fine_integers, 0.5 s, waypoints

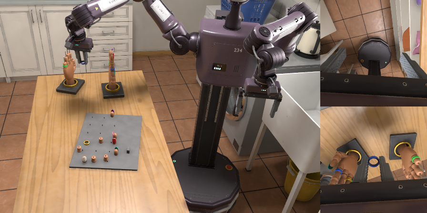R 170 -676 1108, -17 2 -99, -7 -100 -1, 22. L 538 61 1184, 0 0 -100, 0 -100 0, 110. Base. Camera 1448 -215 1829, -81 -5 -59, -11 99 6
16951,-67618,110820,-31155,1161,2630,2182,53786,6082,118420,-31398,7,21,11000,0,0,0

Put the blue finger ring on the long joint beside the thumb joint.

3747,-79173,112849,-31022,1189,3745,0,53785,6051,118423,-31405,6,10,11000,2,1,2
